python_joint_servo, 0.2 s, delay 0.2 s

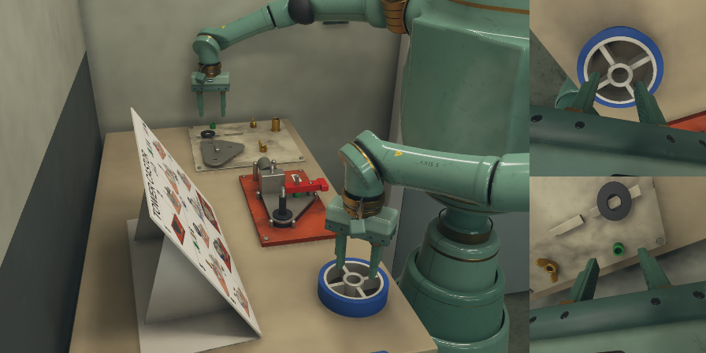R joints 71 77 -90 54 -103 81 -110, 369 -680 54, 0 0 -100, 88 -47 0, 55. L joints 75 32 -89 98 103 -100 -49, 449 133 56, 0 1 -100, 54 -84 -1, 49. Torso joints 390. Base. Camera 938 689 625, -42 -77 -47, -88 48 0
right.servo_j([1.237, 1.350, -1.574, 0.944, -1.798, 1.409, -1.927])
right.gripper.move(0.055)
left.servo_j([1.306, 0.562, -1.559, 1.715, 1.791, -1.746, -0.860])
left.gripper.move(0.049)
torso.move(0.390)
base.move(0.000, 0.000, 0.000)

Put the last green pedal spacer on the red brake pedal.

right.servo_j([1.221, 1.337, -1.575, 0.928, -1.783, 1.392, -1.935])
